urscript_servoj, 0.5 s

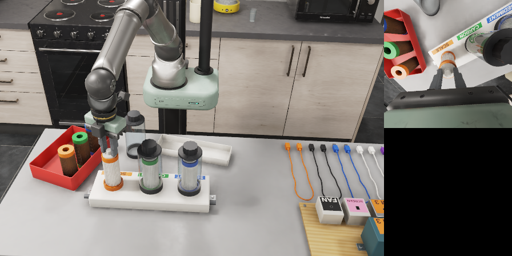R joints 11 40 1 72 -1 68 14, 651 -113 181, 0 0 -100, 40 92 0, 26. Torso joints 579. Base. Camera 1514 161 911, -81 -3 -59, -5 100 2
servoj([0.1971, 0.7021, 0.0240, 1.2565, -0.0183, 1.1859, 0.2415])
rq_move(194)
set_torso([0.579])
set_base([0.000, 0.000, 0.0000])

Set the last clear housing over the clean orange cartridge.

servoj([0.2438, 0.6286, 0.0992, 1.2833, -0.0643, 1.2339, -0.0783])
